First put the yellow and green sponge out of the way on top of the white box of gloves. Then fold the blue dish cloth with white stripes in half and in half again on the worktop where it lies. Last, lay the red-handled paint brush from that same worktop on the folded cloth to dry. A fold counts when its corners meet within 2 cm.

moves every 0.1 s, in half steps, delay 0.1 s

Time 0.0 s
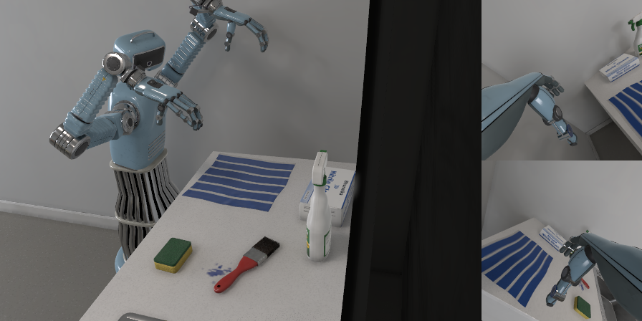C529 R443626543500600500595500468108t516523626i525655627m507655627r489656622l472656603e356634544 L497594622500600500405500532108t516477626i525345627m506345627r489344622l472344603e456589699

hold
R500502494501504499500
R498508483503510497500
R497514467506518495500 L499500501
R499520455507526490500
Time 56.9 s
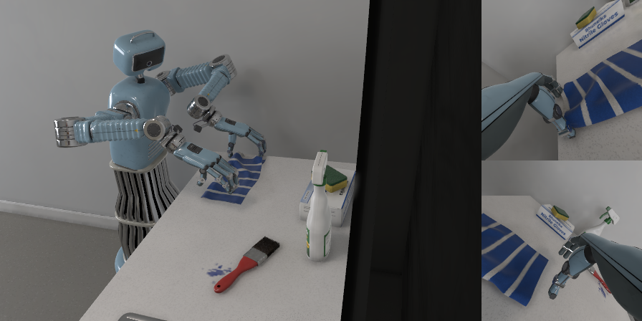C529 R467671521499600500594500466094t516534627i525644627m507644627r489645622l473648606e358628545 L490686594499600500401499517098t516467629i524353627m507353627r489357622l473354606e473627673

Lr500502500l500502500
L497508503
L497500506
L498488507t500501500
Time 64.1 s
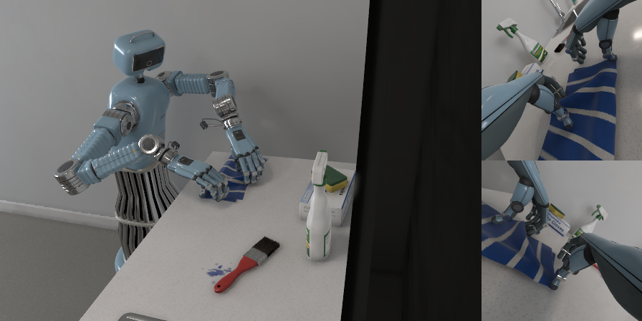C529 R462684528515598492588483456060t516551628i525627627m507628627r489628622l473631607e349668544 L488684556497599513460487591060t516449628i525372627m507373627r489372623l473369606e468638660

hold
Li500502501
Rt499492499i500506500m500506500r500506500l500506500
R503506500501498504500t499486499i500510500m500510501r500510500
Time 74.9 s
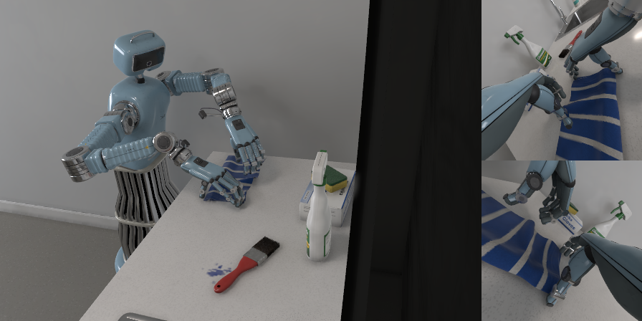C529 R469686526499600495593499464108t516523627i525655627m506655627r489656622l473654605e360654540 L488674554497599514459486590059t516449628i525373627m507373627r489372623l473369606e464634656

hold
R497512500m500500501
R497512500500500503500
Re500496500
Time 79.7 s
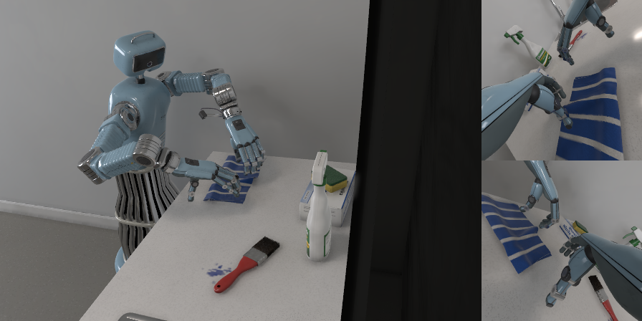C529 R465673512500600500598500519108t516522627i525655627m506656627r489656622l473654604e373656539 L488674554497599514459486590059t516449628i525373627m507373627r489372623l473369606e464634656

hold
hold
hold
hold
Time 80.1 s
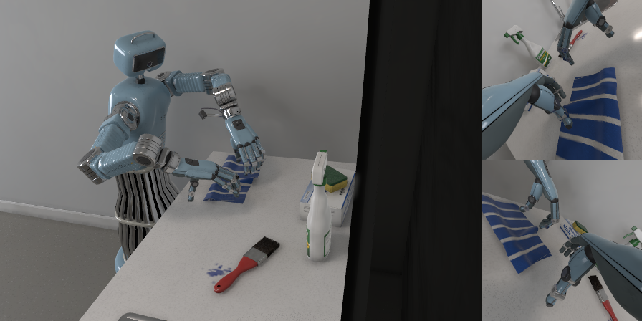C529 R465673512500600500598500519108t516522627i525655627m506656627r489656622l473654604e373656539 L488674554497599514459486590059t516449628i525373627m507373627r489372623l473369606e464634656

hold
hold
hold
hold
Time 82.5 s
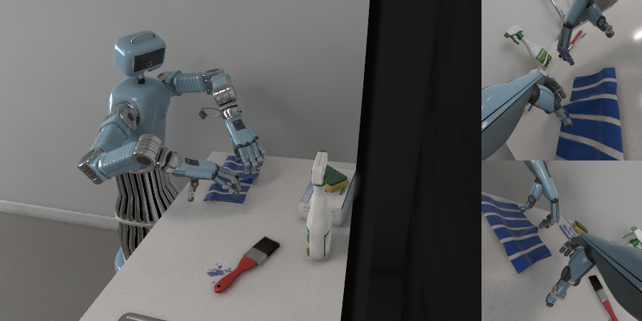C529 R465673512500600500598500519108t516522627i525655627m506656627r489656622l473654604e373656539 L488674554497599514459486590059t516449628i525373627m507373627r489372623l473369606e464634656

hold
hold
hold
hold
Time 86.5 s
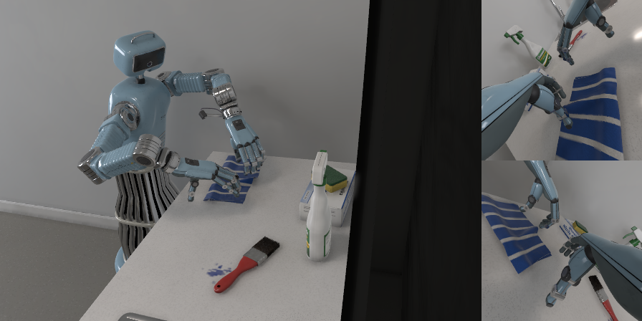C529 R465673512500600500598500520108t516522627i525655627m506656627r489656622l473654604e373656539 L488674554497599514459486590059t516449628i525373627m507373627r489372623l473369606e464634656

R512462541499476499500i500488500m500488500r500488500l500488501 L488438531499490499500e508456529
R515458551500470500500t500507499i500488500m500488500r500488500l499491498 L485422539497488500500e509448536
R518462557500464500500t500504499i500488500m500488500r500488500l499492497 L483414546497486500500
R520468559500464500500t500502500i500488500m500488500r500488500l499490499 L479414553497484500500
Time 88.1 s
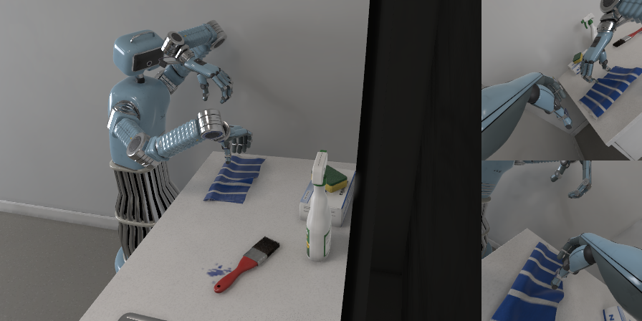C529 R480666559500600500534500594058t516551628i525626627m506627627r489628622l472631606e411651548 L464634612500600499411501545059t516449628i525373627m507373627r489372623l473369606e464597697

R504510513500492500500 L489500524
hold
hold
hold
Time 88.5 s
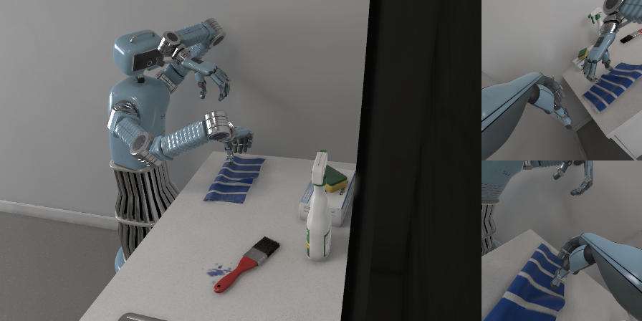C529 R481668561500600500529500596060t516551628i525627627m506627627r489628622l472631606e414651550 L463634616500600499409501541059t516449628i525373627m507373627r489372623l473369606e463595700

hold
R500518500
R500538500
R499552499
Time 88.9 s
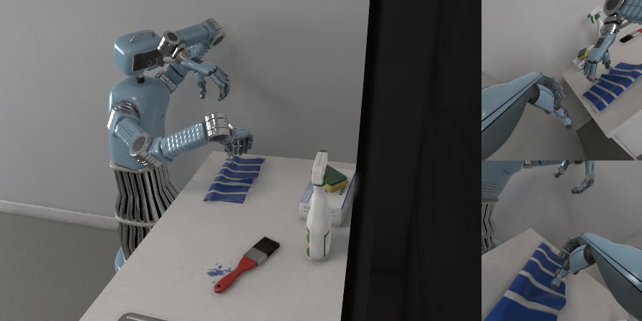C529 R481670561500600500529500596060t516551628i525627627m506627627r489628622l472631606e413652549 L463634616500600499409500541059t516449628i525373627m507373627r489372623l473369606e463595700

R499554499
R499548501
R500540500
R500532500
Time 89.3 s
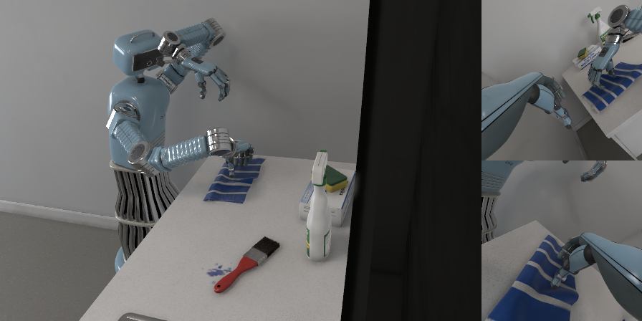C529 R481681561500600500529500596060t516551628i525627627m506627627r489628622l472631606e411659549 L463634616500600500409500541059t516449628i525373627m507373627r489372623l473369606e463595700

R499526501
R499514501
hold
hold
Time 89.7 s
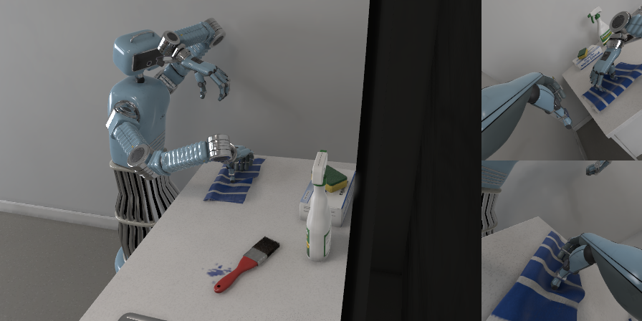C529 R481685561500600500529500596060t516551628i525627627m506627627r489628622l472631606e410662548 L463634616500600499409500541059t516449628i525373627m507373627r489372623l473369606e463595700

L499500499
Rt500505500i500495500m500495500r500495500l500495500
R500506500
Ri500495500m500495500r500495500l500495500
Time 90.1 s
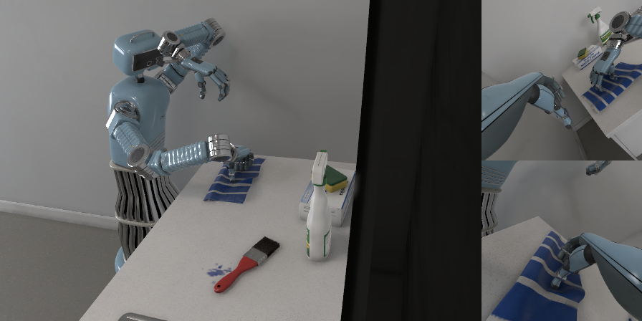C529 R481685561500600500529500596057t516552628i525625627m506625627r489626622l472628606e410662548 L462634616500600500409500541059t516449628i525373627m507373627r489372623l473369606e463595699

Rt500505500i500495500m500495500r500495500l500495500
Rt500505500i500495500m500495500r500495500l500495500
Ri500495500m500495500r500495500l500495500
Rt500504499i500495500m500495500r500495500l500495500
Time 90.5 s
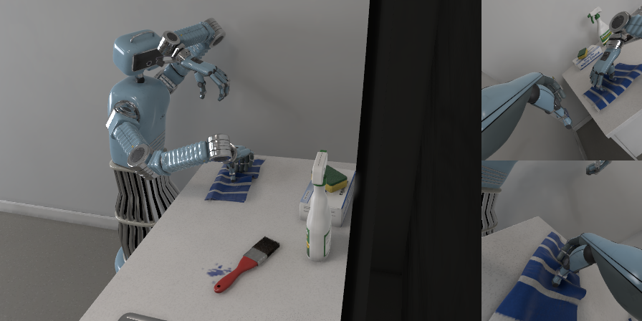C529 R481686561500600500529500596046t516557628i525619627m506619627r489620622l472622606e410662548 L462634616500600499409500541059t516449628i525373627m507373627r489372623l473369606e463595699

Rt500504499i500495500m500495500r500495500l500495500
Rt500505499i500495500m500495500r500495500l500495500
Rt500505499i500495500m500495500r500495500l500495500
Rt500505499i500495500m500495500r500495500l500495500
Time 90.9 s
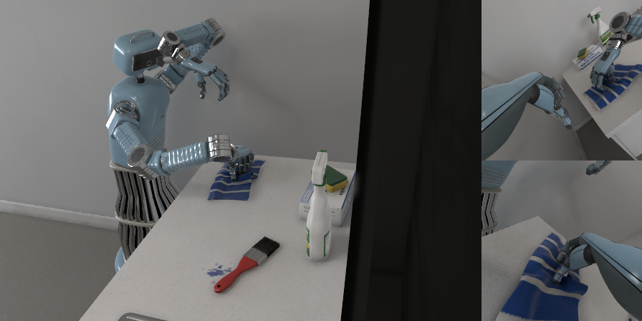C529 R481686561500600500529500596035t516563627i525614627m506614627r489614622l472616606e410662548 L462634616500600500409500541059t516449628i525373627m507373627r489372623l473369606e463595699

Rt500505499i500495500m500495500r500495500l500495500
Rt500505502i500495501m500495501r500495500l500495500
Rt500505500i500495501m500495500r500495500l500495500
Rt500505499i500495500m500495500r500495500l500495500
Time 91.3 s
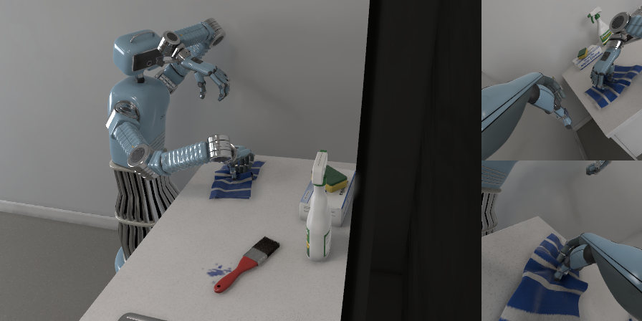C529 R481686561500600500529499596022t516570628i525608627m506608627r489608622l472609606e410662548 L462634616500600499409500541059t516449628i525373627m507373627r489372623l473369606e463595699

Rt500504499i500495500m500495500r500495500l500495500
Ri500495500m500495500r500495500l500495500
Ri500495501m500495500r500495500l500495500
Ri500495500m500495500r500495500l500495500
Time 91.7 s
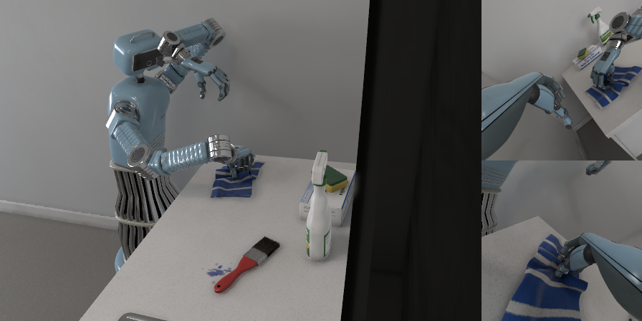C529 R481686561500600500529500596010t516575627i525602627m506601627r489601622l472603606e410662548 L462634616500600499409500541059t516449628i525373627m507373627r489372623l473369606e463595699

Rt500500499i500495500m500495500r500495500l500495500
Rt500502500i500495500m500495500r500495500l501494500
Rt500506499i500495500m500496500r500495500l501494500
Ri500495500m500496500r500495500
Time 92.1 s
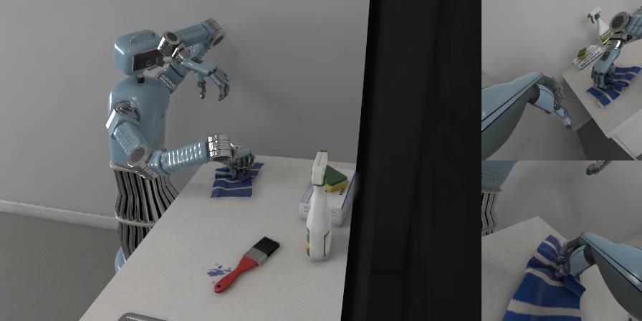C529 R481686561500600500529500596004t516575627i525596627m506596627r489595622l472596606e410662548 L462634616500600499409500541059t516449628i525373627m507373627r489372623l473369606e463595699

Rt501503500i500494500m500496500r500496500l500497500
Rt501494501i500498500m500495500
Rt501502498i499494499m500495499
Rt501509496i498491497m500493498
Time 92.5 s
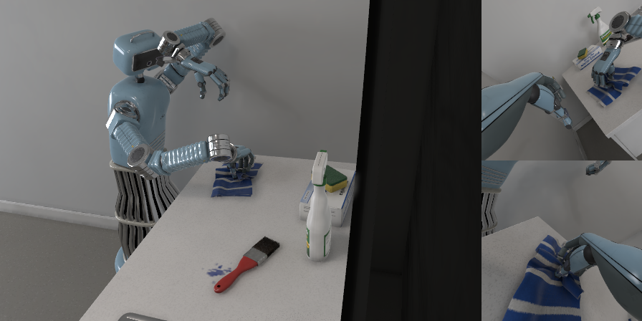C529 R481685561500600500529500596002t516575627i526593628m506592628r489591622l472593606e410662548 L462634616500600499409500541059t516449628i525373627m507373627r489372623l473369606e463595699

Rt501516494i497489497m500493498
Ri497490497
hold
hold
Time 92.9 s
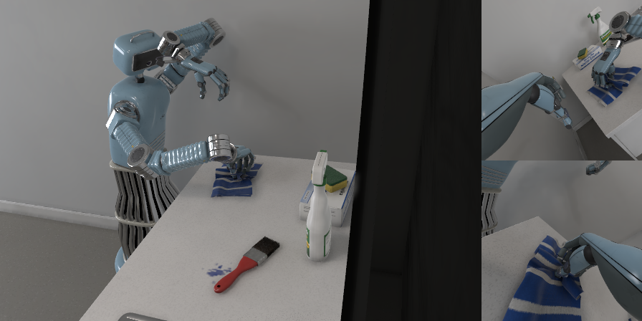C529 R481685561500600500529500596000t515576627i526590628m507592628r489591622l472593606e410662548 L462634616500600499409500541059t516449628i525373627m507373627r489372623l473369606e463595699

R504492504500502500500t502515494
R511472512500506500500
R516448517500508500500
R521432522500510500500e514464503
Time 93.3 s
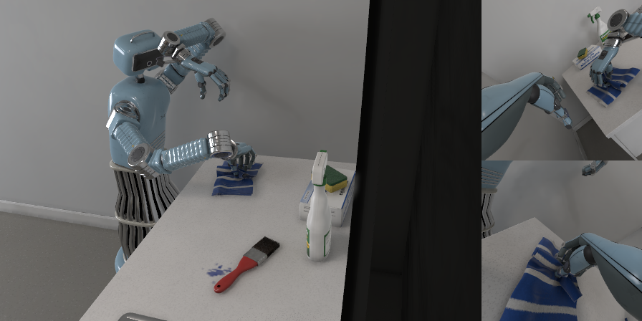C529 R483682562500600500532500595000t516576627i526590628m508592628r489591622l472593606e410661548 L463634616500600500409500541059t516449628i525373627m507373627r489372623l473369606e463595699

R526428525503514500500
R530430526503516497500
R534436531503520497500
R537442536503524497500
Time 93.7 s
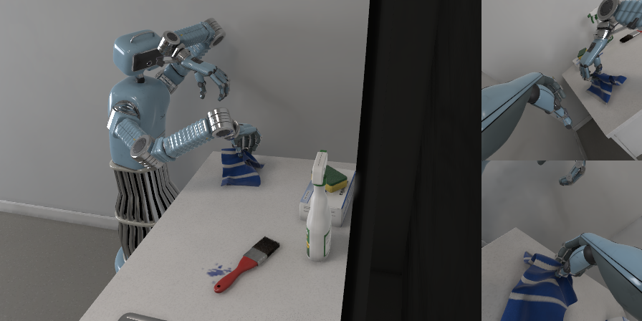C529 R489667568501600501542499591000t516576627i526590628m508592628r489591622l472593606e414654550 L463634616500600500409500541059t516449628i525373627m507373627r489372623l473369606e463595699

R537452536504526496500
R539460535504526496500
R539464535504526496500
R539468535504526496500
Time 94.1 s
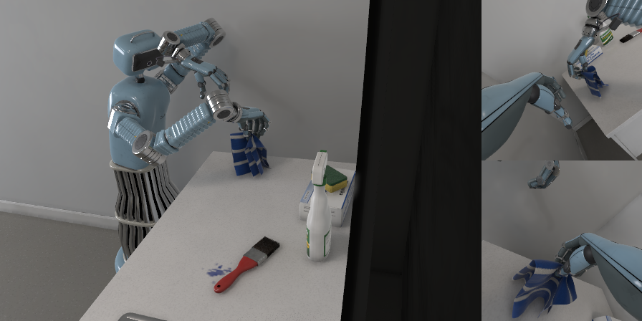C529 R498656575503600503558496581000t515576627i526590628m508592628r489591622l472593606e416651551 L462634616500600500409500541059t516449628i525373627m507373627r489372623l473369606e463595699

R533472532506526495500
R529478528507526493500
R511502509506518495500e479510487
R488528490506508495500
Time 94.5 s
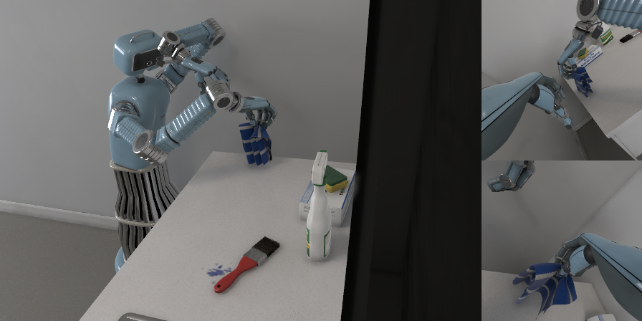C529 R505651582507600507572490568000t515576627i526590628m508592628r489591622l472593606e416650551 L463634616500600500409500541059t516449628i525373627m507373627r489372623l473369606e463595699

R471538475507502493500
R464532468507500493500
R461524465507498493500
R459518462507498490500
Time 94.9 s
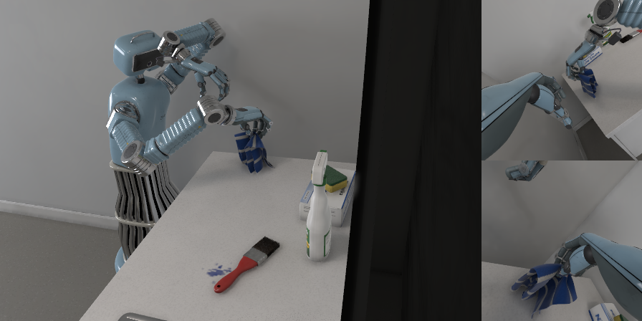C529 R499658577512599511573484566000t515576627i526590628m508592628r489591622l472593606e406656546 L462634616500600499409500541059t516449628i525373627m507373627r489372623l473369606e463596699

R456516462509500492500
R456514462507500493500
R456514462507500493500
R459516462507500493500
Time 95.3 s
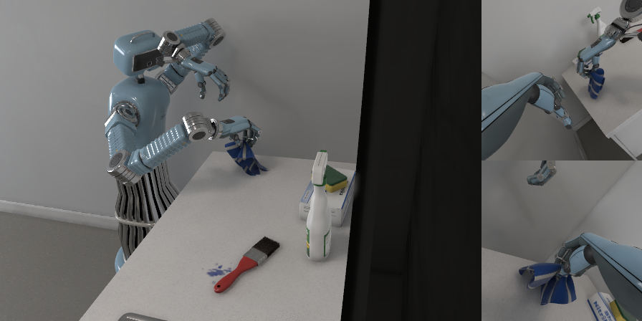C529 R490661568519597517572475565000t515576627i526590628m508592628r489591622l472593606e394662542 L462634616500600499409500541059t516449628i525373627m507373627r489372623l473369606e463596699

R461514465507498493500
R467510471506498495500
R479506481503500497500
hold
